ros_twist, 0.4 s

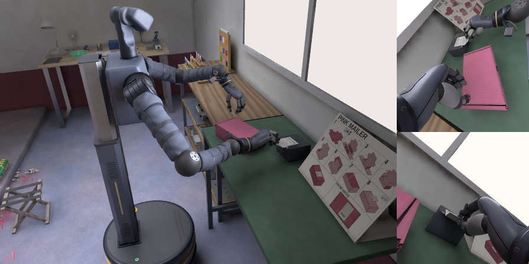R 636 -245 869, 80 5 -60, 60 4 80, 0, tips 16 44 123, 23 56 125, 6 57 124, -10 41 57, -22 41 52. L 538 44 923, -7 -6 -100, -64 77 0, 24, tips 15 -28 125, 21 -66 125, 4 -66 125, -12 -67 122, -28 -69 109. Base. Camera 55 -1359 1601, 18 86 -47, 97 -23 -6

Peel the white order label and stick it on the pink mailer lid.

right_twist: {linear: {x: -0.088, y: -0.006, z: 0.079}, angular: {x: 0.02, y: -0.01, z: 0.00}}
right_gripper: {position: 0.000}
right_thumb: {thumb_x: 0.000, thumb_y: 0.000, thumb_z: 0.000}
right_index: {index_x: 0.000, index_y: 0.000, index_z: 0.000}
right_middle: {middle_x: 0.000, middle_y: 0.000, middle_z: 0.000}
right_ring: {ring_x: 0.001, ring_y: 0.005, ring_z: -0.004}
right_little: {little_x: -0.001, little_y: 0.004, little_z: -0.003}
left_twist: {linear: {x: 0.000, y: 0.000, z: 0.000}, angular: {x: 0.00, y: 0.00, z: 0.00}}
left_gripper: {position: 0.024}
left_thumb: {thumb_x: 0.000, thumb_y: 0.000, thumb_z: 0.000}
left_index: {index_x: 0.000, index_y: 0.000, index_z: 0.000}
left_middle: {middle_x: 0.000, middle_y: 0.000, middle_z: 0.000}
left_ring: {ring_x: 0.000, ring_y: 0.000, ring_z: 0.000}
left_little: {little_x: 0.000, little_y: 0.000, little_z: 0.000}
cmd_vel: {linear: {x: -0.001, y: 0.000}, angular: {z: -0.002}}
